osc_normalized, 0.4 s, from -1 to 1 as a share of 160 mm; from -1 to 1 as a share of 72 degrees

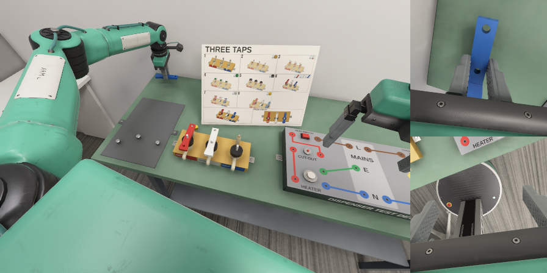R 395 -155 288, 0 0 -100, 0 -100 0, 110. L 745 544 48, 13 4 -99, -94 -31 -14, 21. Base. Head 25 52. Camera 124 33 545, 55 26 -79, 43 -90 0

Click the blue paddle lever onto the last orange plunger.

[0.000, 0.000, 0.000, 0.000, 0.000, 0.000, -1.00, -0.415, -0.376, 0.201, -0.011, 0.013, 0.181, 0.79, 0.000, 0.000, 0.000, 0.000, 0.000]
